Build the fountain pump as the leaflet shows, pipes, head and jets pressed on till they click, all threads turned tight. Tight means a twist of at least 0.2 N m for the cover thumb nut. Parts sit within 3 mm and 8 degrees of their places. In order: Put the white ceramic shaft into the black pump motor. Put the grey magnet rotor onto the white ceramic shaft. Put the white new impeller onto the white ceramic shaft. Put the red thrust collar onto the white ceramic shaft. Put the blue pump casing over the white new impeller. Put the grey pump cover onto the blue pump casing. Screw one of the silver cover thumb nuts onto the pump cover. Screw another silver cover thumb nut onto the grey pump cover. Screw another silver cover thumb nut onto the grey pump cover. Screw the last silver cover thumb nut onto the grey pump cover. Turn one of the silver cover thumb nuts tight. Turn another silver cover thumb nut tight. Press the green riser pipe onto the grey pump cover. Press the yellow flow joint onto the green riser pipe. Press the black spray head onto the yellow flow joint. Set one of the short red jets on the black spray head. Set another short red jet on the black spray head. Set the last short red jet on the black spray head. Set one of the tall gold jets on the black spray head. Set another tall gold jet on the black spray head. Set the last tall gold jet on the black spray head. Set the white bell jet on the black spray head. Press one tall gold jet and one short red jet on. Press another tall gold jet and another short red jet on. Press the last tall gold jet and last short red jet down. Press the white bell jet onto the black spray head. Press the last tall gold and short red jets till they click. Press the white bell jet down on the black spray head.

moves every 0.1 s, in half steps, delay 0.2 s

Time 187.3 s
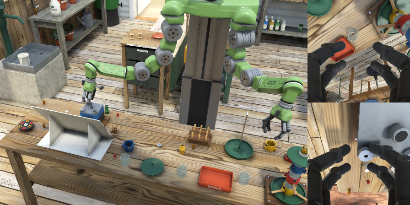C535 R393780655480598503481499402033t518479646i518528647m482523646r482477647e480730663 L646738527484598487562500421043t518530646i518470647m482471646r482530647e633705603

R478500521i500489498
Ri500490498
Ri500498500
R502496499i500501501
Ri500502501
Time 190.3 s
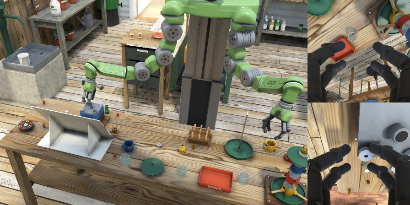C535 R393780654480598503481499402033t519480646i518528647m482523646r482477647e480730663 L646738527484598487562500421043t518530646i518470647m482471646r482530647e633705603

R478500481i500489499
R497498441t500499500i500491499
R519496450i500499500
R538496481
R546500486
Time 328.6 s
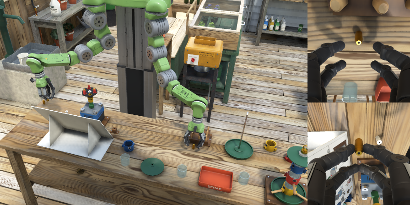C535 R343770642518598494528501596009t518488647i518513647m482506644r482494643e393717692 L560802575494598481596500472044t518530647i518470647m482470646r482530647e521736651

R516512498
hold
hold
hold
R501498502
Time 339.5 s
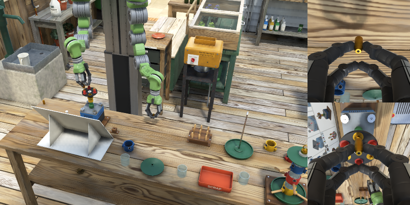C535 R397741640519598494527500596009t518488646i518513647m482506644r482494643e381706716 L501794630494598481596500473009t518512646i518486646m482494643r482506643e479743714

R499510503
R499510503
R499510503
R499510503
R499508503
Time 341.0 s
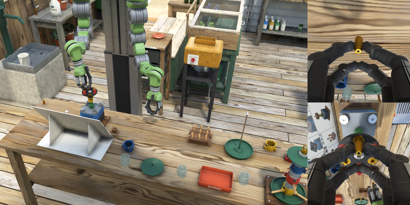C535 R398746639520598494527500596012t518486647i518515647m482507644r482492644e381709716 L500781629494598481595500470009t518512646i518486646m482494643r482506643e480739711

R499496503t500493499i500507499m500509501r500491501 L493368488502510499500
R499492503t500488500i500512500m500516502r500484502 L490368487502512499500
R498476505t500487500i500512500m500518502r500483502 L486374480500512500500
R493460509r500487501 L476388466500512500500
R470456522m500508501r500493501 L456428438500510500500
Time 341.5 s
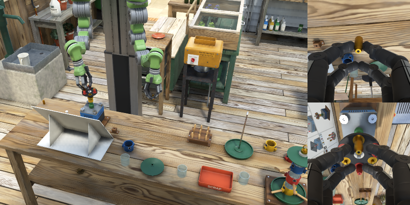C535 R398745639520598494527500596032t518476647i518524647m482519645r482480645e381708716 L498747625492598482592500460009t518512646i518486646m482494643r482506643e483721700

R446464538 L436472411500510500500
R428496552 L422492399500512500500
R419534557r500499500 L414496400498512501500
R425566555 L405498410498510501500
R437586548 L398498424496510501500
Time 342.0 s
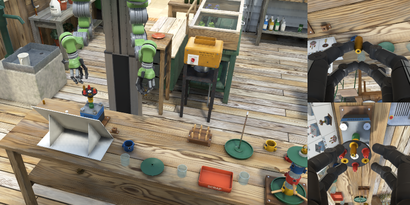C535 R384740650520598494528501596044t518470647i518530647m482530647r482471647e376706726 L480735601490598484587501450009t518512646i518486646m482494643r482506643e479710678

R445596545503502501500 L389498440496510500500
R448594542 L382498460496510500500
R454586537 L375498486496510501500
R461574532 L372498513498510501500
R471552524 L376500540498510501500
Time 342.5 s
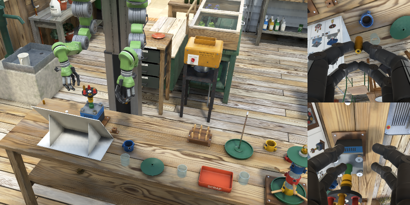C535 R370762660520598495528500596044t518470647i518530647m482530647r482470646e374720738 L453735587489598484582500442009t518512646i518486646m482494643r482506643e465707666

R481532516e498530505 L386498559498510501500
R491514510 L397498577498510501500
L405500586501510502500
L414500593501510502500
R503500501 L420506598502512499500
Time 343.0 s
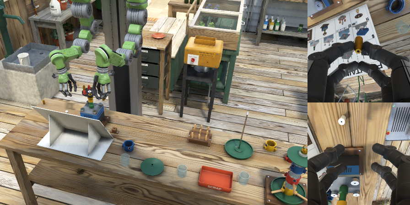C535 R364773664520598494528500596044t518470647i518530647m482530647r482470646e373725740 L421735601487598484576499435009t518512646i518486646m482494643r482506643e452712675

L432518591502510499500
L448528576503508501500
L466526556503506501500
L480518536
L492510518500502500500
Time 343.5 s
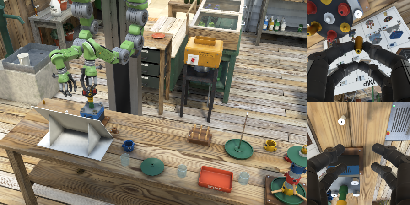C535 R364773664519598495528500596044t518470647i518530647m482530647r482470646e373725740 L403739624486598486570500429009t518512646i518486646m482494643r482506643e447718689

hold
hold
hold
hold
hold
R503498501 L503498501
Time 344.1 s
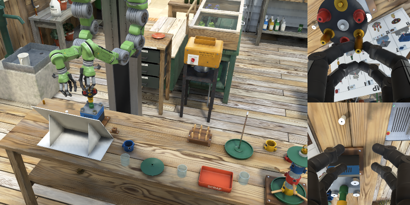C535 R364773664519598495528500596044t518470647i518530647m482530647r482470646e373725740 L401741627486598486569500428009t518512646i518486646m482494643r482506643e446720690

Lt500490495i500512496
R503500501
R503500501
hold
L501498502501500502500
L503500501502500506500
L505502502505500509500
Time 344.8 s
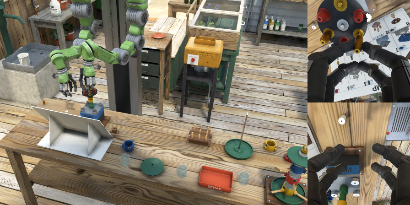C535 R364773664519598495528500596044t518470647i518530647m482530647r482470646e373726740 L401741627486598486569500428009t518511646i518485647m482494643r482506643e446720690

L505504502506500510500
L504504500505500509500t500492497i500514495e511504496
L504506500502500506500
L503508501
L501512504
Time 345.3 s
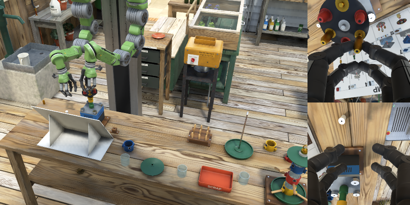C535 R364773664519598495528500596044t518470647i518530647m482530647r482470646e373725740 L401742626479597490569508428010t518511646i518486647m482494643r482506643e449721689

L501510504
L501510502
L501508502
L501504502
L503504503
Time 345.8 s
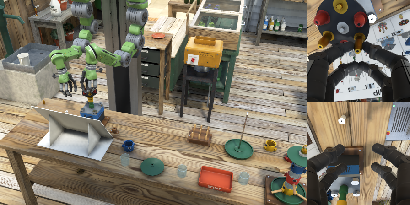C535 R364773664519598495528500596044t518470647i518530647m482530647r482470646e373725740 L401745627478597490569508428010t518512646i518486647m482494643r482506643e449724690

Le505480507
L501500502
L501500502
hold
R499500503 Lt500493497i500510496m500504498r500496498
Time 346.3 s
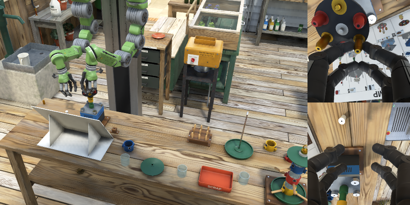C535 R364773664519598495528500596044t518470647i518530647m482530647r482470646e373725740 L402746627478597490569508428010t518512646i518486647m482494643r482506643e449724690

R484506508 L501498502t500498499i500503499m500501500r500499500
R465514516 L501496502t500501500i500499500m500499500r500501500
R444524526 Lt500501500i500499500m500499500r500501500
R426534535 Lt500502500i500499500m500498500r500502500
R415540541 Lt500502500i500498500m500497500r500503500
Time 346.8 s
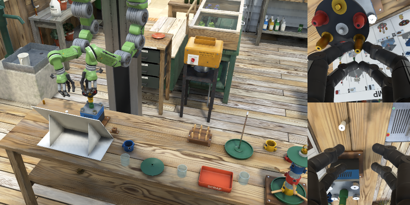C535 R357776667520598495528500596044t518470647i518530647m482530647r482470646e372726742 L402746627478597490569508428013t518513646i518484647m482492644r482507644e449723690

R407542542 Lt500505500i500495500m500494501r500507501
R403544544 L501496502t500505500i500496500m500492502r500509502
R403544544 L503492501m500492502r500508502
R403544544 L503474503t500502500m500494502r500506502
R407544542 L510458505499498498500i500500499
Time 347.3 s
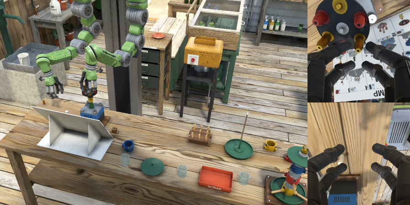C535 R331788678520598494528500596044t518470647i518530647m482530647r482470646e366728743 L401745627478597490569508428023t518519646i518480647m482484645r482516645e449723690

R418544538 L536454516499494498500m500498501
R433544532 L568462527499488498500r500501500
R457534521 L594492538499484496500m500499500r500501500
R475522512 L608526542499482496500
R490510506 L601562538499482496500
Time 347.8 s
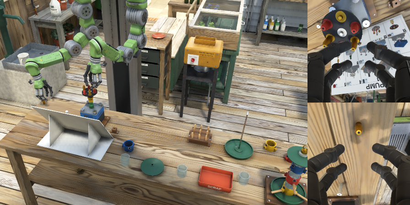C535 R311800687521598495528499596044t518470647i518530647m482530647r482470646e357730740 L414737631481597487575506434024t518520647i518480646m482481647r482519647e456718697

L583590530500486496500
L563610523500490496500
L548620518499490496500
L541622516499492496500
L539618517499494496500
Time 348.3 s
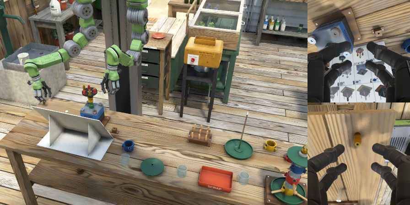C535 R309802688520598495528500596044t518470647i518530647m482530647r482470646e356730740 L435761639485598484582503444024t518520647i518480646m482480646r482520647e467737713

L534606517497494497500
L529590514497494499500
L521564511497496499500
L516542507
L508520503
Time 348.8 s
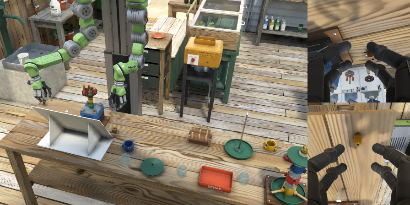C535 R309802688519598495528500596044t518470647i518530647m482530647r482470646e356730740 L443789642488598481585501448024t518520647i518480646m482480646r482520647e472746725

hold
hold
L501498502
R501500502t500503500i500497500m500497500r500503500
R501516502498498501500t500509500i500491500m500491500r500508500
R501530502t500513500i500487500m500488500r500512500
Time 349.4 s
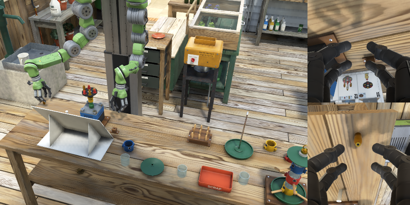C535 R309802688519598495528500596043t518471647i518529647m482529647r482471646e356730740 L444790642488597481585500448024t518520647i518480646m482480646r482520647e472747726

R503528501t500513500i500487500m500488500r500512500
R503516501i500489500m500488500r500512500
R501506502t500506500i500494500m500494500r500505500
Rt500501500i500496500m500495500r500505500
Rt500504498i500494497m500496498r500503498
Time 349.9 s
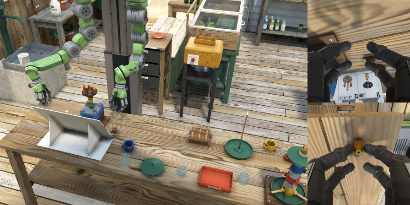C535 R309808688519598494527500596012t518486647i518514647m482513647r482486647e356732740 L444790642488597481585500448024t518520647i518480646m482480646r482520647e472747726

Rt500507496i500489495m500492496r500508496
Rt500510496i500486494m500489495r500510495
R502496499t500510496m500492496
R502476499r500506498
R504452500
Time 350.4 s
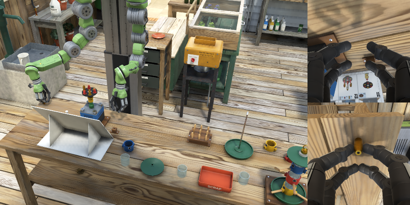C535 R309808688519598494528500596010t518487646i518513647m482506644r482493643e356732740 L444790642488597481585500448024t518520647i518480646m482480646r482520647e472747726

R508424499
R514404497500498500500
R527394487500496500500
R547396477502492499500
R575424462502488499500
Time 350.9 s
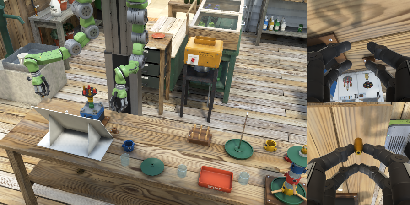C535 R314784685518598494526501597010t518487646i518513647m482506644r482494644e359727741 L444790642488597481585500448024t518520647i518480646m482480646r482520647e472747726

R601458450502484499500
R613484443499480498500
R615494443499480498500
R618498444499480498500
R616498444499482498500
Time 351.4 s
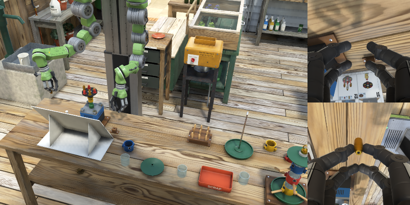C535 R341776671519598498510500600010t518487646i518513647m482506644r482494644e367724739 L444790642488597481585500448024t518520647i518480646m482480646r482520647e472747726

R615496443499482498500
R607484444499482498500
R573444450499488498500
R537404458
R513382463
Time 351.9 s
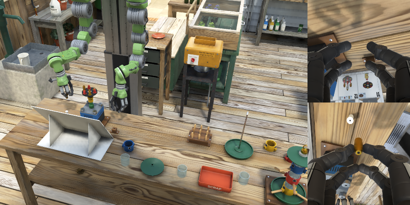C535 R366768656519598501495500600010t518487646i518513647m482506644r482494644e372722731 L444790642488597481585500448024t518520647i518480646m482480646r482520647e472747726

R503378464499502498500
R502382454
R501394437500504500500
R505424412500506500500e490426414
R510456393500508500500e492444402
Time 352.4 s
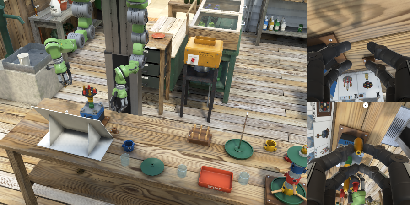C535 R367738642520598500498500600010t518487646i518513647m482506644r482494644e370702716 L444790642488597481585500448024t518520647i518480646m482480646r482520647e472747726

R523478382498512501500e501464397 Le500502500
R540492388498516501500
R573492422496520500500
R603492467496522500500
R612496523496520501500 L502498506
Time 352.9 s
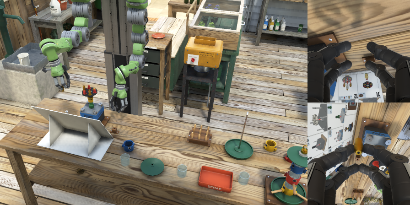C535 R376733616520598499510499600010t518487646i518513647m482506644r482494644e372691692 L444790642488598481585500448024t518520647i518480646m482480646r482520647e472747726

R605498566498516501500
R593504590497514499500e540542575 Le499502496
R580510596499510498500e531532580
R564526587502506499500e523530575 Le499498496
R550538573502506499500e516534563
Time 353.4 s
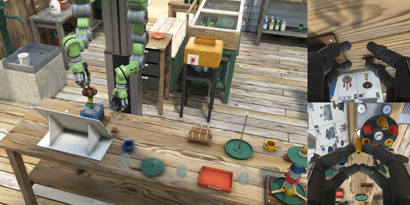C535 R404733631519598494524501597010t518487646i518513647m482506644r482494644e384701706 L444790642488597481585500448024t518520647i518480646m482480646r482520647e472747727

R533536552
R521524533
R511512517502500499500
hold
hold
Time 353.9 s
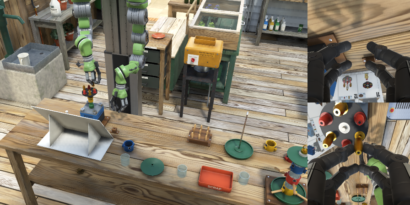C535 R412741643519598494527501596010t518487646i518513647m482506644r482494644e387708717 L444790642488597481585500448024t518520647i518480646m482480646r482520647e472747726

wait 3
R497500503
hold
hold
R499498503
hold
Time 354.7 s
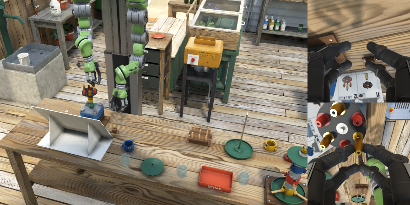C535 R412741643519598495527500596010t518487646i518513647m482506644r482494644e387708717 L444790642488597481585500448024t518520647i518480646m482480646r482520647e472747726

hold
R501504502
R502508499500502500500
R502508499
R501508502
R500510504
R500512504
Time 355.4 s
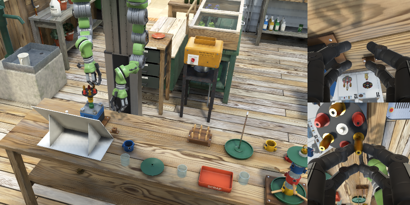C535 R412743643519598495528500596010t518487646i518513647m482506644r482494644e387709717 L444790642488597481585500448024t518520647i518480646m482480646r482520647e472747726

R499510503
R499508503
R499506503
R501504502
R501502502
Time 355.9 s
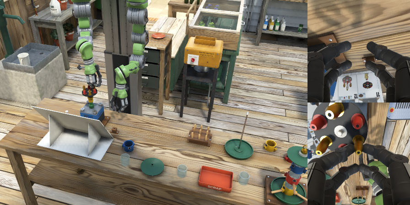C535 R412746643519598495528500596010t518487646i518513647m482506644r482494644e387711718 L444790642488597481585500448024t518520647i518480646m482480646r482520647e472747726

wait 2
R499498503t500505498i500493497m500497499r500503499
R499496503t500501500i500499500m500499500r500501500
Rt500499500i500501500m500501500r500499500
Rt500498500i500501500m500502500r500498500
Rt500498500i500502500m500502500r500498500
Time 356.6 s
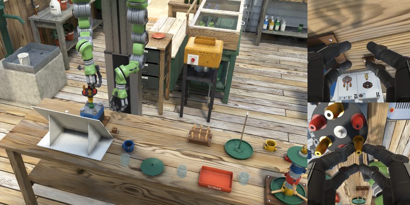C535 R412746643519598494528500596012t518486647i518514647m482507644r482493644e387711718 L444790642488597481585500448024t518520647i518480646m482480646r482520647e472747726

Rt500497500i500502500m500503500r500497500
R499496503t500492500i500508500m500511501r500489501
R499492503t500487500i500513500m500518502r500482502
R499476503t500489500i500512500m500517502r500483502
R493460503m500512502
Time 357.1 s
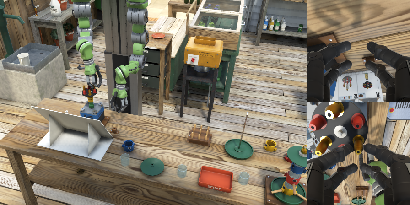C535 R412745643519598495528500596024t518479647i518520647m482514645r482485645e387710717 L444790642488597481585500448024t518520647i518480646m482480646r482520647e472747726

R469448508m500506501r500494501
R441448514t500499500m500503500
R412468521
R394496524
R391524523e462516523 Le499498498
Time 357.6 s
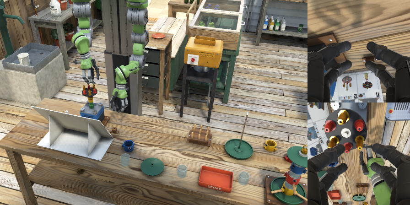C535 R404734645519598494528500596043t518470647i518530647m482529647r482471647e382703720 L444790642488597481585500448024t518520647i518480646m482480646r482520647e472747726

R401550521
R425576516
R447598512
R457608510
R459608511
